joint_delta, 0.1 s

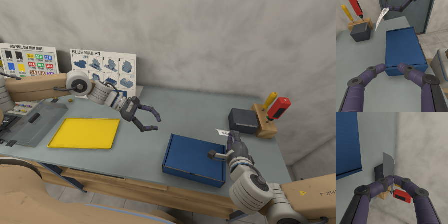R joints 80 4 -142 110 64 -87 74, 455 -48 1049, 89 18 -43, 42 8 90, 0, tips 0 -3 144, 0 7 146. L joints 58 68 -76 102 -35 24 130, 400 232 1045, 22 -79 -57, -98 -17 -14, 22, tips 0 20 146, 0 -19 147. Torso joints 639. Base. Head 25 47. Camera 88 36 1508, 62 29 -73, 42 -91 0

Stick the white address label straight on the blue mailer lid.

R512406493497435399606500t500517490i500467478 L500499500501500498501499i500500500 B500500500 E500500
